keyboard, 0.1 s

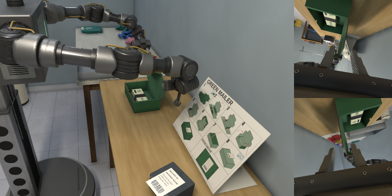R 131 530 994, -26 50 83, -96 -1 -30, 39. L 13 529 1361, 26 50 -83, 95 1 31, 39. Base. Camera 1529, 2 52 85, 100 -5 0

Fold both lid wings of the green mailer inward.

R> a3 f5 w7 L> d2 f5 s9
